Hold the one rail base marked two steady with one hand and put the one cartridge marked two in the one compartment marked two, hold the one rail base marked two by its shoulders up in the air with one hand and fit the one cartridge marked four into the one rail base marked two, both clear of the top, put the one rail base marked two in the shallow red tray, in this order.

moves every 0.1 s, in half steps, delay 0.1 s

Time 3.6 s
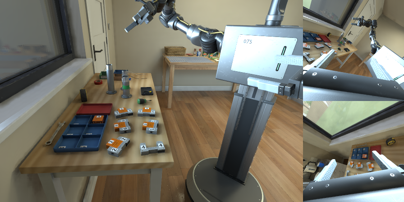C525 R473503470438550439457543579110e526492568 L575526364447507584576461551110e670547322

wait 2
R496504500498500496500
R490512498497500493500
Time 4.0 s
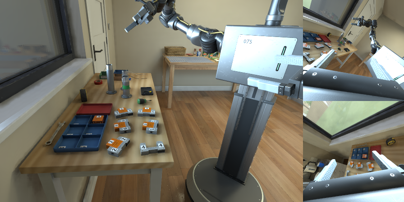C525 R473504470439550439457544579110e526492568 L575526364447507584576461551110e670547322

R482522494493500488500 L500500500
R476532489491502484500
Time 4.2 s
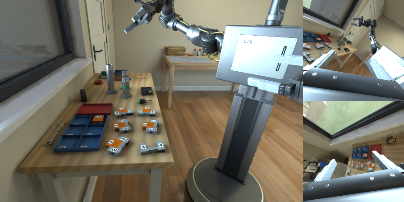C525 R471506470441552438459547578110e524494567 L575526364447507584576461551110e670547322

R470542485490502480500
R467552479489500474500e460544478
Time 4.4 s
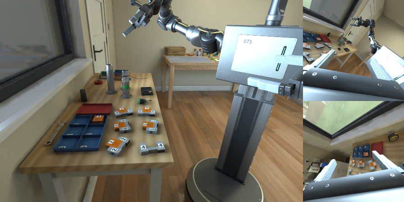C525 R468510468444553436463553577110e521498566 L575526364447507584576461551110e670547322

R465562469488500470500e452558474
R463576459488500466500e447564466
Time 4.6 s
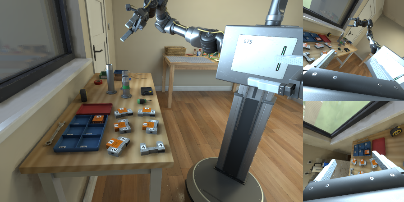C525 R465516465450556434469560574110e516504563 L575526364447507584576461551110e670547322

R463586448489498463500e445562456
R468596435490496461500e443564446
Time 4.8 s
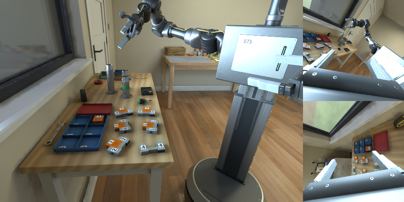C525 R462522462456558432475565572110e513507561 L575526364447507584576461551110e670547322

R476606421492494460500e439566432
R485614407496494460500e437566418 Le500500500
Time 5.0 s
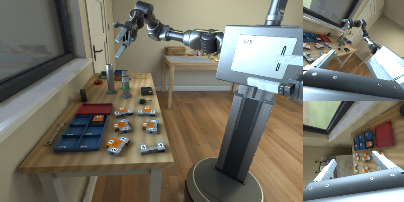C525 R458535452469562428485571569110e504517552 L575526364447507584576461551110e670547322

R495618396501492461500e439558406
R508616384504490464500e442548392
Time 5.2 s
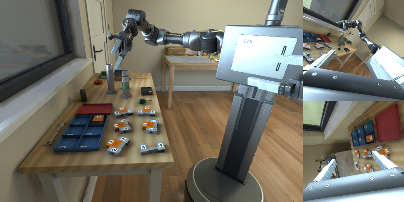C525 R457548442480566428494573568110e498523542 L575526364447507584576461551110e670547322

R520620377509488464500e448542381
R530620370515486468500e452530364
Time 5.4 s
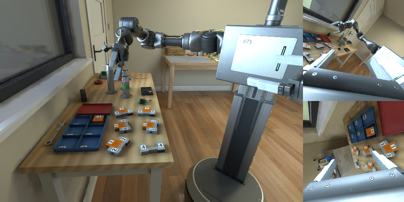C525 R459560429492570429500571570110e492528530 L575526364447507584576461551110e670547322

R540614373520486474500e463522359
R546604377525486481500e473504353
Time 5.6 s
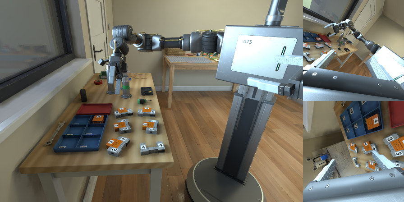C525 R463572416503575433503567575110e488530516 L575526364447507584576461551110e670547322

R549596384527486487500e484496348
R543582395529486497500e495482348
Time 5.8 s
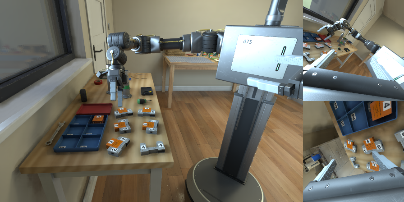C525 R467583404511580441502559581110e486530500 L575526364447507584576461551110e670547322

R536570409532488504500e506468350
R521552420533490512500e517456350
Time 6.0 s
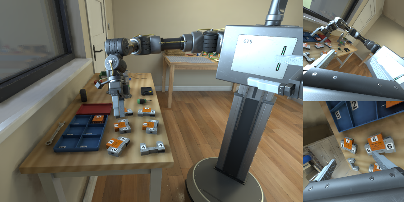C525 R471590394514586451498550587110e486527484 L575526364447507584576461551110e670547322

R506534430532492519500e529450358
R497516445528492521500e536450374
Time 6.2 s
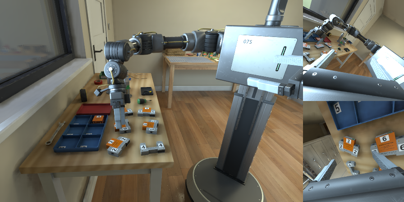C525 R472595387510592461493539592110e489522470 L575526364447507584576461551110e670547322

R492504460525496518500e544450393
R492500475524500510500e541456407
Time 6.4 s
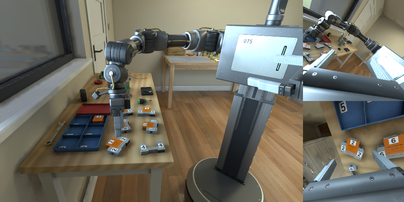C525 R472595382505595470488530595110e494517458 L575526364447507584576461551110e670547322

R491496489522506506500e546464418
R489492494525516509500e548470419
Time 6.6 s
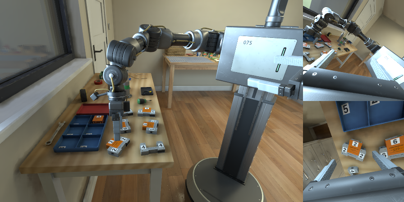C525 R471595381503597478489523597110e498513449 L575525364447507584576461551110e670547322

R487492501529528518500e557480418
R488484498529536527500e557484424
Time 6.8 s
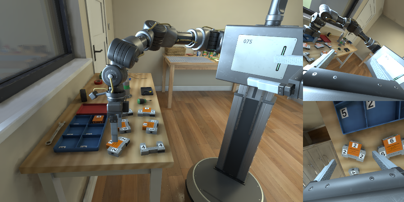C525 R469595381496599488497512599110e504511441 L575526364447507584576461551110e670547322

R490476498525538535500e558490430
R493474499522536536500e556496437
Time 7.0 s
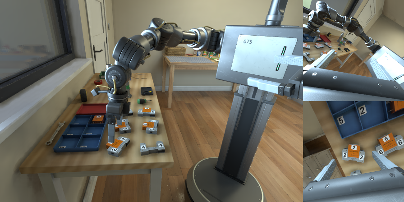C525 R468592380484599498510504599110e509510434 L575526363447507584576461551110e670547322

R495470498517532534500e555496445
R497468497513526531500
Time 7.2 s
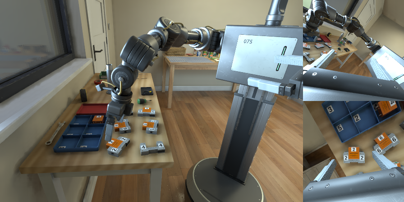C525 R468589380472596507521500598110e515510428 L575526364447507584576461551110e670547322

R498468496509522527500
R501472497506518524500
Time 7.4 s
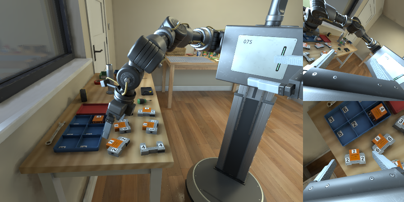C525 R467586380464592512529499596110e520510424 L575526364447507584576461551110e670547322

R502480499503512518500
R500486500503508512500
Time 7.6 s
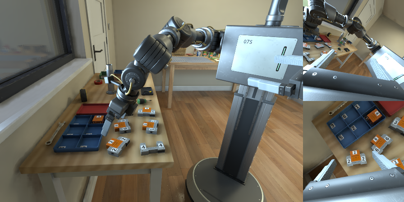C525 R468583379458589515534500594110e522509422 L575526364447507584576461551110e670547322

hold
R500498500
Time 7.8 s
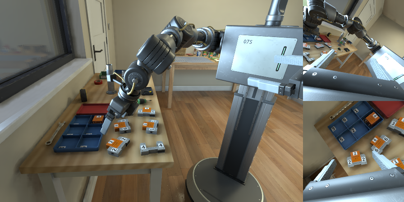C525 R468583379456588516536500593110e523510421 L575526364447507584576461551110e670547322

hold
hold
R501502502500500500492 L486512508499498503492
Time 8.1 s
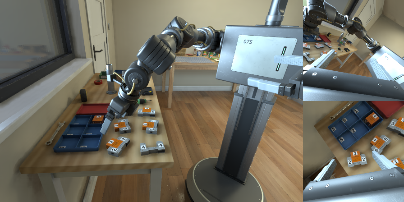C525 R468583379456588517535500593110e523510421 L575526364447507584576461551110e670547322

R500506500 L472528516496496506500
R500510500 L453548526492492508500
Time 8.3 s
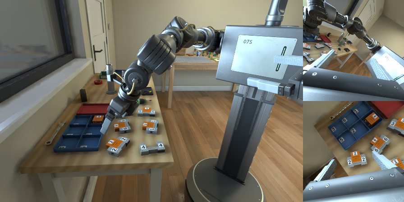C525 R468583379456588517535500593102e523510421 L574527365446507584576462552110e669549323

R500512500 L436562533489490511500
R500514500 L429572536490488513500
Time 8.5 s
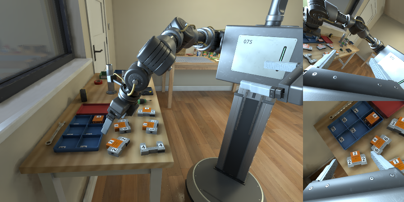C525 R468584379456588517535500593102e523511421 L568533367443508582576466556102e666552324

R500516500 L426574540490488513500
R501518502 L426574540488486514500
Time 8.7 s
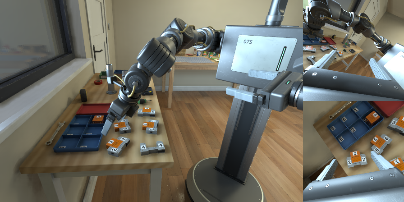C525 R468585379456588517536500593102e523512421 L561540371440508580575472560102e662557327

R501520502 L425574538488486514500
R501524502 L425576538488486514500
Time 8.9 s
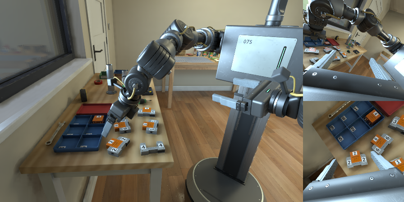C525 R468587379456588517536500593102e523513421 L553548375436508576574478564102e658562330

R500524500 L425576538488488514500
R500522500 L426574540488488514500
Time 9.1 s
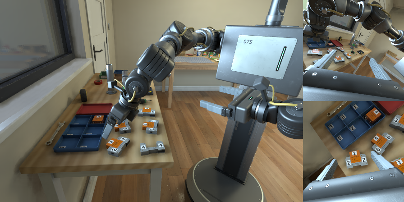C525 R468590380456588517536500593102e523514421 L545555379433508573572484568102e653566333

R500520500 L426572540490486513500
R500518500 L426570542492488512500
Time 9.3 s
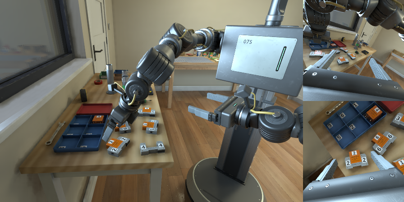C525 R468592379456588517536500593102e523516421 L538563383429507571570490571102e648570338

R500516500 L425568544491490510500
R500514500 L424562547492492508500
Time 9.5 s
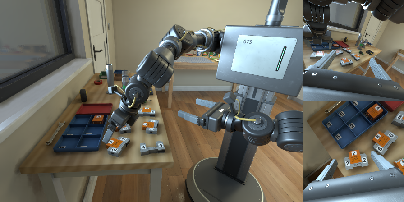C525 R468594379456588517536500593102e523517421 L530570387427506568567495574102e643574343

R500510500 L429554547494492507500
R501508502 L445540540
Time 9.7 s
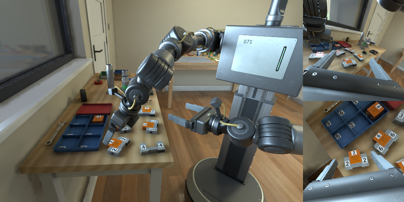C525 R468595379456588517536500593102e523518420 L523576392425506566566498575102e637576348

R501506502 L463528531
L480514515
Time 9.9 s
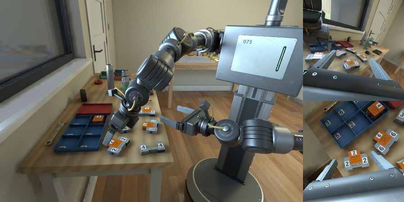C525 R468596380456588517535500593102e523518421 L517580396424506565565500576102e634576351

L493504505
hold
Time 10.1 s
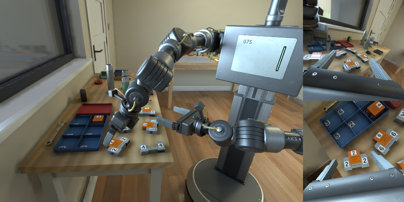C525 R468596380456588517535500593102e523519421 L516581398424505564565500576102e633576352

hold
hold
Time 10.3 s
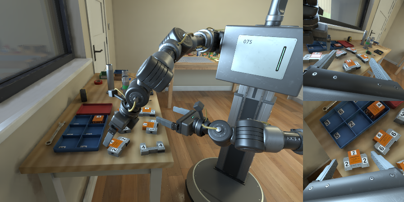C525 R468596380456588517535500594102e523519421 L516581398424506564564500576102e633577352

R500512500
R500526500
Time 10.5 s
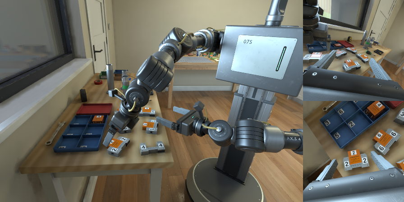C525 R468596380456588517535500593102e523519421 L516581398424506564564500576102e633577352

R501542502501500502500
R500546500
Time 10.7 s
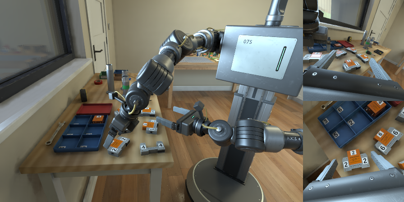C525 R468601380456588517536500593102e524522420 L516581398424506564564500576102e633577352

R500540500
R502528499
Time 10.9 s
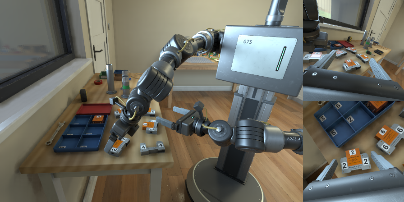C525 R468606380456588517536500593102e525526419 L516581398424506564564500576102e633577352

R500514500
R500506500
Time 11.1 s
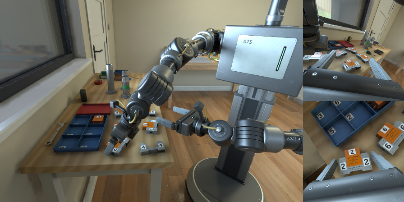C525 R468607380456588517536500593102e525528419 L516581398424506564564500576102e633577352

hold
R502500499500498500460
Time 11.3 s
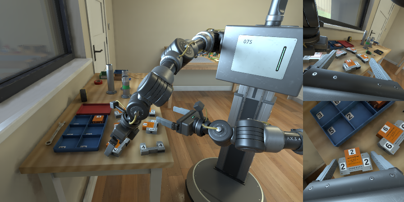C525 R468608380456588517536500593102e525528419 L516581398424506564564500576102e633577352

R500500500500498500460
R500498500500500500460
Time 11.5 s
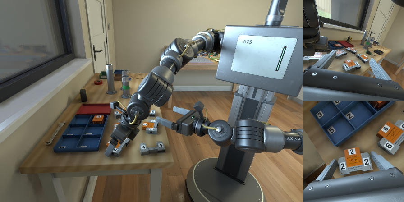C525 R468608380456588517535500594092e525527419 L516581398424506564564500576102e633577352

R500498500500500500460
R500498500500500500490
